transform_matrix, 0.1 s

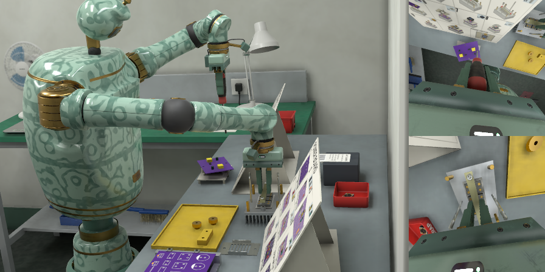R 544 6 78, -1 -1 -100, -100 -7 1, 13. L 374 252 319, -1 0 -100, 5 -100 -1, 29. Base. Camera 873 -1646 754, -28 92 -29, 96 26 -8
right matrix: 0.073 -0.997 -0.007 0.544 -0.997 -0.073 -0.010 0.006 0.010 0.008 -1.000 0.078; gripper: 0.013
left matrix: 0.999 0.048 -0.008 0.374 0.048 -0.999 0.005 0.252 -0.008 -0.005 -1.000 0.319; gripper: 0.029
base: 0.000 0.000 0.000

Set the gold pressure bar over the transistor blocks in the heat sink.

right matrix: 0.073 -0.997 -0.004 0.544 -0.997 -0.073 -0.010 0.006 0.009 0.005 -1.000 0.073; gripper: 0.000
left matrix: 0.999 0.048 -0.008 0.373 0.048 -0.999 0.006 0.252 -0.007 -0.006 -1.000 0.320; gripper: 0.019
